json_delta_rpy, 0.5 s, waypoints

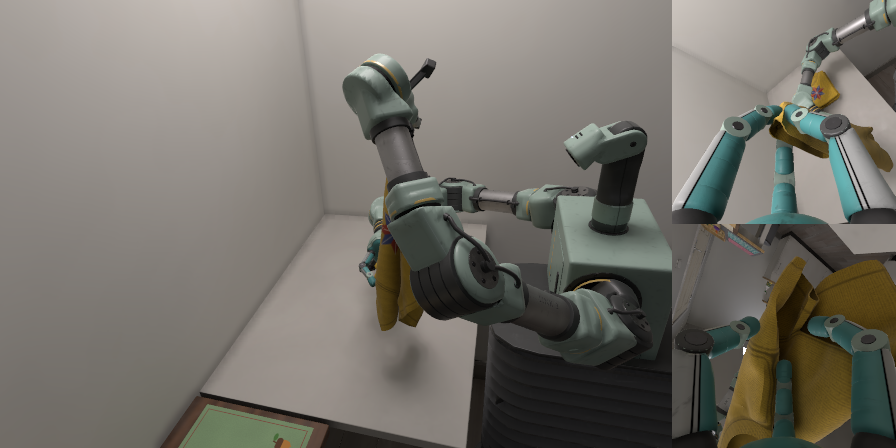R 458 42 224, -25 94 -23, -97 -26 0, 54, tips 0 -35 147, 30 17 147, -30 18 146. L 423 54 605, 7 -88 -47, -97 4 -23, 0, tips 0 8 148, 6 -5 148, -8 -4 148. Base. Camera 242 904 871, 31 -82 -48, -95 -31 -10

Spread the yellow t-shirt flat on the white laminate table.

{"right": {"position": {"x": -0.1, "y": 3.7, "z": 1.3}, "grip": 0.24, "thumb": {"thumb_x": 0.0, "thumb_y": 12.2, "thumb_z": 0.0}, "index": {"index_x": -9.5, "index_y": -5.6, "index_z": 0.0}, "middle": {"middle_x": 7.8, "middle_y": -5.0, "middle_z": 0.0}}, "left": {"position": {"x": -0.1, "y": 0.1, "z": 0.1}, "grip": 0.35, "thumb": {"thumb_x": 0.0, "thumb_y": -32.2, "thumb_z": -24.0}, "index": {"index_x": -37.8, "index_y": 23.1, "index_z": -38.8}, "middle": {"middle_x": 39.5, "middle_y": 22.1, "middle_z": -38.9}}, "base": {"forward": -0.1, "left": 0.0, "turn_left": 0.0}}
